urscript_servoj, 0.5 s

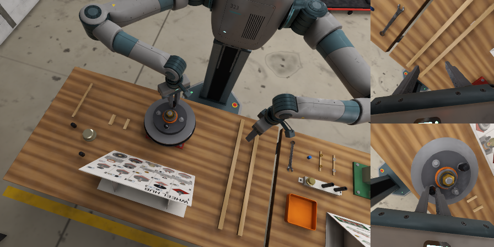R joints 90 46 -96 129 -94 85 -143, 472 -200 163, 1 0 -100, 71 -70 0, 18. L joints 87 45 -90 122 87 -90 131, 507 199 179, 0 0 -100, 80 -60 0, 80. Torso joints 802. Base. Camera 932 -59 1044, -39 -6 -92, -29 95 6
servoj([1.5726, 0.8113, -1.6814, 2.2449, -1.6469, 1.4838, -2.4990]) # right
rq_move(219) # right
servoj([1.5248, 0.7863, -1.5655, 2.1337, 1.5252, -1.5647, 2.2782]) # left
rq_move(96) # left
set_torso([0.802])
set_base([0.000, 0.000, 0.0000])

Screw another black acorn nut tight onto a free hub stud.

servoj([1.5394, 0.8088, -1.6455, 2.2402, -1.6537, 1.5129, -1.2299]) # right
rq_move(254) # right
servoj([1.5229, 0.7864, -1.5667, 2.1340, 1.5228, -1.5634, 2.2784]) # left
set_torso([0.803])
set_base([0.000, 0.000, 0.0003])
